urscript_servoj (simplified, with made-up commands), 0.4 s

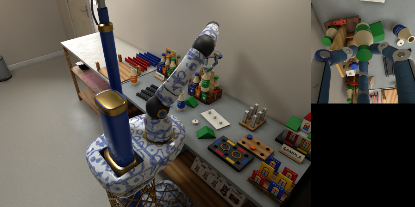R joints 16 41 54 75 -32 81 -106, 565 141 276, -2 0 -100, -79 61 1, 22, tips 0 -18 145, 19 10 146, -15 10 145. Torso joints 593. Base. Camera -424 -647 947, 47 64 -60, 79 -61 -4
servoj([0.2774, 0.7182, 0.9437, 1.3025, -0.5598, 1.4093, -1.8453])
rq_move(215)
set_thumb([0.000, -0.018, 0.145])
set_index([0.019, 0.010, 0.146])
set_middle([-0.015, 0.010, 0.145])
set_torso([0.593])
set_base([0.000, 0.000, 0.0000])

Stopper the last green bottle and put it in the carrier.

servoj([0.1680, 0.8544, 0.8721, 1.1037, -0.6187, 1.4322, -1.8492])
rq_move(242)
set_thumb([0.000, 0.002, 0.134])
set_index([-0.008, -0.005, 0.129])
set_middle([0.009, -0.005, 0.129])
set_base([0.000, 0.000, 0.0001])
